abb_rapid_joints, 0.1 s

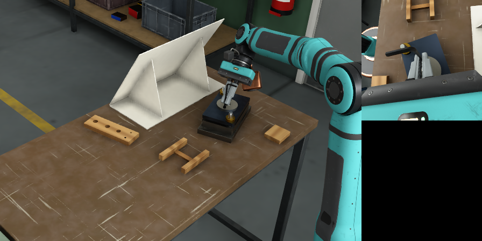R joints 37 7 101 30 99 47, 582 -252 922, -4 64 -76, 100 6 0, 4. Camera -39 1036 1831, 43 -70 -58, -83 -56 6
MoveAbsJ [36.8,7.5,100.7,30.0,98.8,47.4], vmax, fine, tool0;
g_MoveTo 4.5;

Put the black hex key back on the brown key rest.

MoveAbsJ [36.6,6.3,100.0,27.9,98.2,48.0], vmax, fine, tool0;
g_MoveTo 0.0;
